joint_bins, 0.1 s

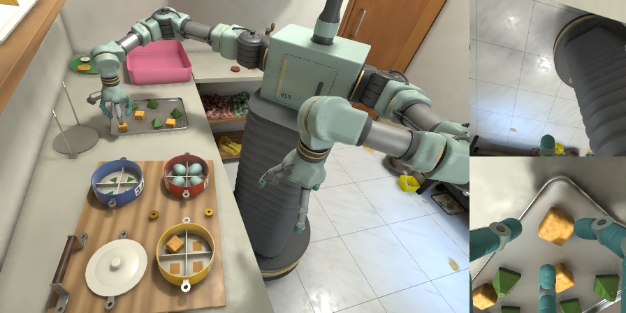R joints 82 95 -97 91 -116 90 -85, 305 -635 77, -1 0 -100, -59 -81 0, 55, tips 0 -35 146, 30 18 146, -31 18 147. L joints 101 32 -88 112 -116 114 -47, 438 113 238, 0 0 -100, 0 -100 0, 142, tips 0 82 147, 71 -41 147, -71 -41 147. Torso joints 366. Base. Camera 870 133 732, -67 -29 -69, -48 87 10

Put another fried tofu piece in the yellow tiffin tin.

125 126 125 126 132 120 132 99 128 128 128 128 128 128 128 128 128 128 128 128 128 128 128 128 255 128 128 128 128 128 128 128 128 128 128 128 128 128
